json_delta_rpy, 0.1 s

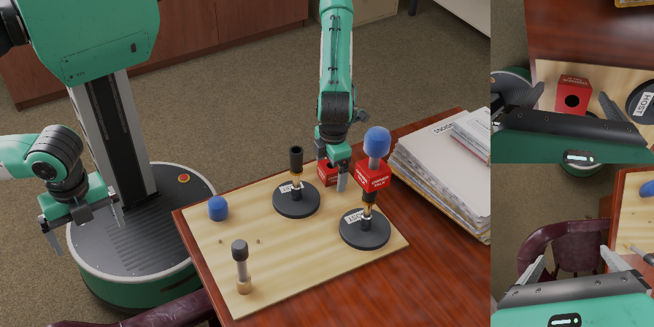R 651 -224 247, 0 0 -100, 0 100 0, 110. L 601 382 31, 0 0 -100, 98 -19 0, 110. Camera 1372 -248 1036, -64 32 -70, 50 86 -6

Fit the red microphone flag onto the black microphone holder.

{"left": {"position": {"x": 0.0, "y": 0.4, "z": -0.3}}}
